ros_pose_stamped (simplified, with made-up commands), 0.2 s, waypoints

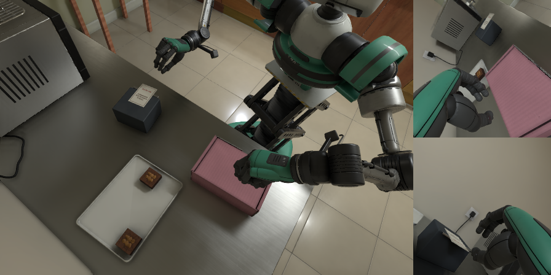R 529 -235 1016, 84 18 -51, 47 21 86, 26, tips 15 28 124, 24 68 125, 6 69 125, -10 40 65, -22 39 59. L 547 260 1062, 26 2 -97, -39 92 -9, 26, tips 15 -26 125, 24 -67 126, 6 -66 125, -10 -40 66, -22 -39 60. Base. Camera 782 335 1586, -34 -38 -86, -82 56 8
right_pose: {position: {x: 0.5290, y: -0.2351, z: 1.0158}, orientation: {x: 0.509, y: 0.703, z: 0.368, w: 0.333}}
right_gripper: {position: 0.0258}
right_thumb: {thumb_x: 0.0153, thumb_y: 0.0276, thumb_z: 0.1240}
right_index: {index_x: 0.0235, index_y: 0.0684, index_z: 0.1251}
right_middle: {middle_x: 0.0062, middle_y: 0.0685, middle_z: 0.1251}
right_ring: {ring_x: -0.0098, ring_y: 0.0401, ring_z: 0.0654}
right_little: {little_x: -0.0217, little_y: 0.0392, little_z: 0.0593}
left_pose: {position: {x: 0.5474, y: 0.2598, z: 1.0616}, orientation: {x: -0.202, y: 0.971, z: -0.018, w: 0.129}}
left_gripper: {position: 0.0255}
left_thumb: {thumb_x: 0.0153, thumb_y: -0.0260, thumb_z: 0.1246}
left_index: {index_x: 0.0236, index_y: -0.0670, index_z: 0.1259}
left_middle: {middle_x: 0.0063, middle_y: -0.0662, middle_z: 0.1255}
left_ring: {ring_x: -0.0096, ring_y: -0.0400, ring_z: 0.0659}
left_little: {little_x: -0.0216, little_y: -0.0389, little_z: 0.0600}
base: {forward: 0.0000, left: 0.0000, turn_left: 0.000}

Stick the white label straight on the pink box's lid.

right_pose: {position: {x: 0.5396, y: -0.2485, z: 1.0039}, orientation: {x: 0.491, y: 0.685, z: 0.389, w: 0.373}}
right_gripper: {position: 0.0209}
right_thumb: {thumb_x: 0.0153, thumb_y: 0.0286, thumb_z: 0.1240}
right_index: {index_x: 0.0236, index_y: 0.0694, index_z: 0.1251}
right_middle: {middle_x: 0.0062, middle_y: 0.0675, middle_z: 0.1251}
right_ring: {ring_x: -0.0098, ring_y: 0.0401, ring_z: 0.0664}
right_little: {little_x: -0.0207, little_y: 0.0392, little_z: 0.0593}
left_pose: {position: {x: 0.5402, y: 0.2753, z: 1.0642}, orientation: {x: -0.214, y: 0.968, z: -0.012, w: 0.128}}
left_gripper: {position: 0.0171}
left_thumb: {thumb_x: 0.0153, thumb_y: -0.0301, thumb_z: 0.1246}
left_index: {index_x: 0.0236, index_y: -0.0610, index_z: 0.1259}
left_middle: {middle_x: 0.0063, middle_y: -0.0612, middle_z: 0.1255}
left_ring: {ring_x: -0.0097, ring_y: -0.0401, ring_z: 0.0655}
left_little: {little_x: -0.0214, little_y: -0.0397, little_z: 0.0595}
base: {forward: 0.0000, left: 0.0000, turn_left: -0.001}
